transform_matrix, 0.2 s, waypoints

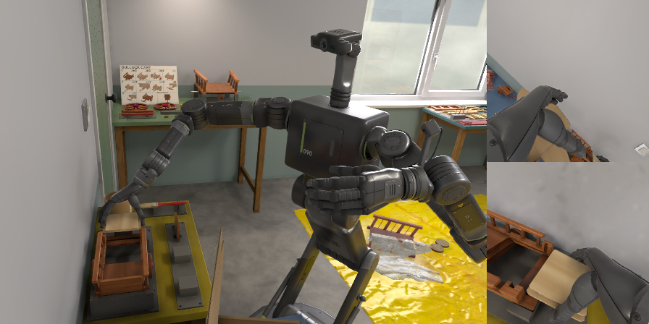R 591 -359 71, 21 28 -94, 87 -49 5, 96, tips 15 -14 121, 21 110 122, 4 108 122, -12 108 121, -28 107 101. L 510 294 470, 24 -95 -19, -97 -23 -8, 96, tips 15 12 123, 21 -106 124, 4 -106 125, -13 -107 122, -28 -104 102. Base. Camera 1104 641 789, -66 -63 -41, -71 71 6
right matrix: 0.448 0.868 0.213 0.591 0.824 -0.493 0.278 -0.359 0.347 0.051 -0.936 0.071; gripper: 0.096; thumb: 0.015 -0.014 0.121; index: 0.021 0.110 0.122; middle: 0.004 0.108 0.122; ring: -0.012 0.108 0.121; little: -0.028 0.107 0.101
left matrix: -0.030 -0.970 0.242 0.510 -0.202 -0.231 -0.952 0.294 0.979 -0.077 -0.189 0.470; gripper: 0.096; thumb: 0.015 0.012 0.123; index: 0.021 -0.106 0.124; middle: 0.004 -0.106 0.125; ring: -0.013 -0.107 0.122; little: -0.028 -0.104 0.102
base: 0.000 0.000 0.000

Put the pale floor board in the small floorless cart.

right matrix: 0.446 0.875 0.191 0.590 0.854 -0.479 0.203 -0.361 0.269 0.073 -0.960 0.057; gripper: 0.093; thumb: 0.012 -0.004 0.123; index: 0.021 0.098 0.125; middle: 0.004 0.109 0.122; ring: -0.012 0.107 0.121; little: -0.026 0.104 0.102
left matrix: -0.032 -0.969 0.243 0.510 -0.201 -0.232 -0.952 0.293 0.979 -0.080 -0.188 0.470
